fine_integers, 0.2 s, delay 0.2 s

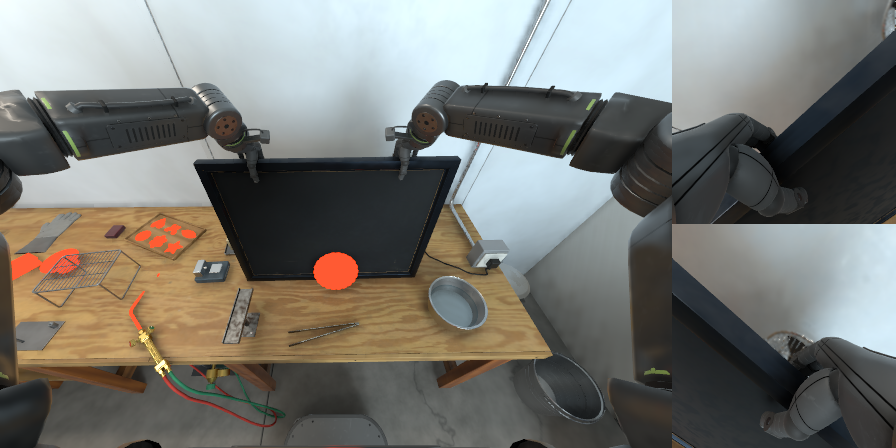R 647 -167 1243, -6 0 -100, 100 2 -6, 30, tips 13 17 104, 17 59 105, 3 59 105, -10 60 102, -23 60 92. L 637 203 1241, -6 1 -100, -100 -2 6, 30, tips 13 -17 105, 17 -60 106, 4 -59 105, -10 -60 102, -23 -59 92. Base. Head 0 46. Camera 136 0 1570, 70 0 -72, 0 -100 0
64675,-16691,124296,-21645,-22145,687,2962,1288,1701,10449,1730,5917,10541,314,5928,10511,-1009,5968,10223,-2318,6000,9173,63698,20325,124094,22169,-21661,-777,2997,1277,-1711,10451,1747,-5993,10565,355,-5943,10534,-1029,-5953,10220,-2330,-5912,9160,0,0,0,-6,7986

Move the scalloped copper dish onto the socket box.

64650,-16693,124309,-21662,-22142,678,1540,1293,2428,10452,1729,5103,10544,315,5113,10514,-1008,5151,10225,-2327,5182,9176,63674,20320,124108,22171,-21682,-764,1499,1284,-2441,10454,1746,-5024,10569,356,-5128,10538,-1028,-5136,10222,-2336,-5101,9164,-1,14,1,-27,7994
